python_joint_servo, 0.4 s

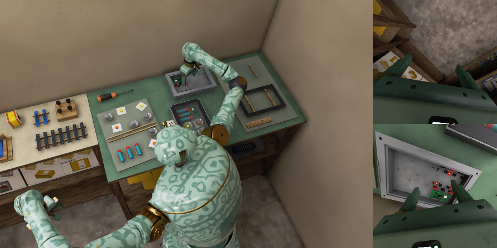R joints 147 84 -105 95 148 -138 68, 492 -522 877, 1 0 -100, 6 100 0, 77. L joints 7 126 11 99 152 -92 42, 525 440 880, -1 -1 -100, -1 100 -1, 110. Torso joints 90. Base. Camera -64 423 2138, 27 -46 -85, -82 -57 5
right.servo_j([2.574, 1.461, -1.831, 1.660, 2.586, -2.416, 1.192])
right.gripper.move(0.077)
left.servo_j([0.119, 2.206, 0.197, 1.733, 2.648, -1.611, 0.738])
left.gripper.move(0.110)
torso.move(0.090)
base.move(0.000, 0.000, 0.000)

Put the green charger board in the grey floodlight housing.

right.servo_j([2.578, 1.596, -1.843, 1.814, 2.558, -2.414, 1.745])
left.servo_j([0.118, 2.206, 0.197, 1.733, 2.648, -1.611, 0.738])
